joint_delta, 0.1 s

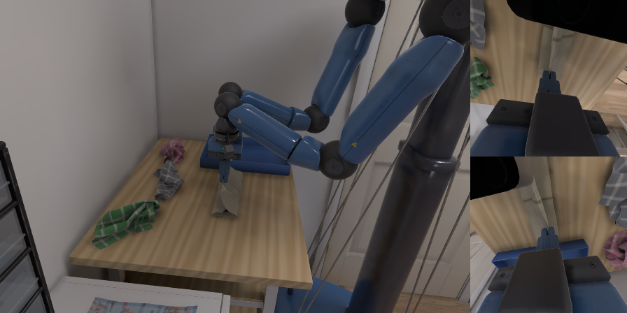R joints -13 10 103 0 -113 -71, 475 -121 108, 0 0 -100, 100 -10 0, 2. L joints -27 17 94 0 -111 -68, 480 11 109, 0 0 -100, -100 9 0, 2. Torso joints 780. Base. Camera 480 828 583, -3 -90 -44, -100 0 6

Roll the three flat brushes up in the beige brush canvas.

R510527450499524490503 L509529445499527491498 B500500500
